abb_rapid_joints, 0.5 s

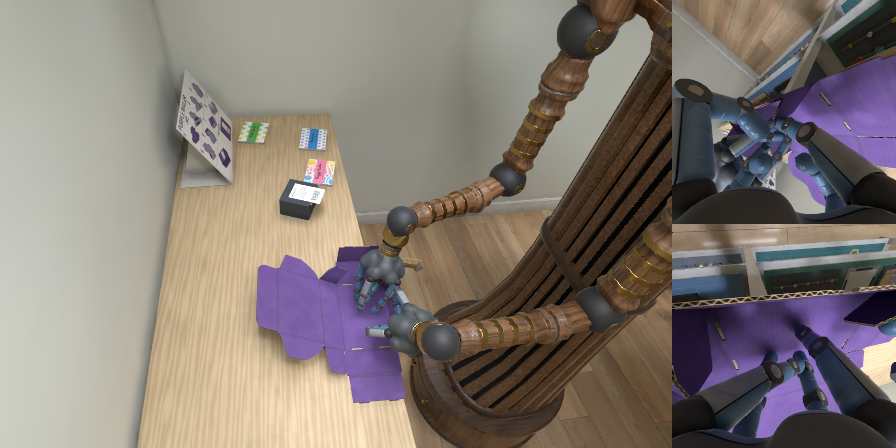R joints 8 1 -30 98 8 -78 -20, 588 -3 29, 28 24 -93, 69 62 37, 0, tips 0 27 161, 30 5 189, -1 35 190, -32 4 189. L joints 8 -2 -3 101 38 -96 -89, 540 110 67, 7 -61 -79, 0 79 -61, 13, tips 0 -2 177, 35 0 132, 0 -34 132, -34 0 132. Torso joints 560. Base. Camera 846 663 1107, -14 -67 -73, -99 16 5
T_ROB_R: MoveAbsJ [8.1,0.8,-29.9,97.9,7.6,-78.0,-20.0], vmax, fine, tool0;
T_ROB_R: g_MoveTo 0.0;
T_ROB_R: Set_thumb [0.0,26.8,161.2];
T_ROB_R: Set_index [30.4,5.2,189.4];
T_ROB_R: Set_middle [-0.8,35.1,190.1];
T_ROB_R: Set_ring [-31.8,4.3,189.0];
T_ROB_L: MoveAbsJ [7.8,-1.8,-2.6,100.6,37.7,-96.2,-89.0], vmax, fine, tool0;
T_ROB_L: g_MoveTo 13.0;
T_ROB_L: Set_thumb [0.0,-1.8,177.4];
T_ROB_L: Set_index [34.5,-0.3,132.4];
T_ROB_L: Set_middle [-0.1,-34.4,132.0];
T_ROB_L: Set_ring [-34.4,-0.2,132.2];
Set_torso [560.5];
Set_base [0.0,0.0,0.0];

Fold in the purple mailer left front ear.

T_ROB_R: MoveAbsJ [8.0,1.2,-30.1,96.3,7.7,-77.5,-19.6], vmax, fine, tool0;
T_ROB_R: Set_thumb [0.0,28.5,159.7];
T_ROB_R: Set_index [35.5,2.3,190.5];
T_ROB_R: Set_middle [-0.8,31.9,189.4];
T_ROB_R: Set_ring [-34.9,-3.6,189.9];
T_ROB_L: MoveAbsJ [7.7,-2.3,-2.6,100.5,38.3,-95.9,-88.9], vmax, fine, tool0;
T_ROB_L: g_MoveTo 14.1;
T_ROB_L: Set_thumb [0.0,-0.9,178.4];
T_ROB_L: Set_index [34.6,-0.4,132.3];
T_ROB_L: Set_middle [-0.1,-34.5,132.3];
T_ROB_L: Set_ring [-34.8,-0.2,132.0];
Set_torso [559.6];
Set_base [-0.1,0.0,0.0];
